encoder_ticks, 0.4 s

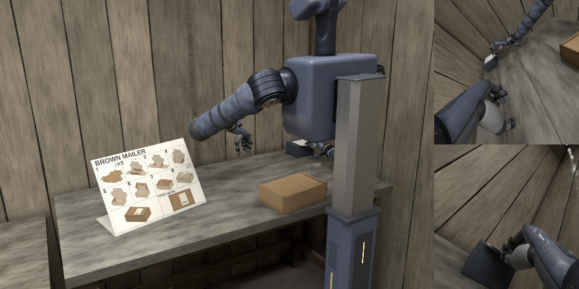R joints 13 18 11 46 -15 41 27, 629 -433 882, 89 -5 -45, 45 -2 89, 0, tips 16 40 124, 22 51 126, 4 52 124, -13 50 122, -28 50 109. L joints 54 26 -66 78 82 -59 -42, 550 32 951, 0 -2 -100, -15 99 -2, 38, tips 15 -21 124, 21 -73 125, 4 -73 125, -13 -73 122, -27 -76 109. Torso joints 829. Base. Camera -940 910 1522, 86 -42 -30, -46 -89 -4
2198,2248,2178,2575,1882,2516,2359,0,16,40,124,22,51,126,4,52,124,-13,50,122,-28,50,109,2667,2342,1293,2941,2985,1372,1567,38,15,-21,124,21,-73,125,4,-73,125,-13,-73,122,-27,-76,109,829,0,0,2048

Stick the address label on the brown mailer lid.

2199,2248,2177,2569,1882,2516,2360,0,19,70,108,20,34,117,4,47,122,-12,45,120,-28,49,109,2668,2338,1294,2935,2989,1370,1558,37,15,-21,124,21,-73,125,4,-73,125,-13,-73,122,-27,-75,109,829,0,0,2048
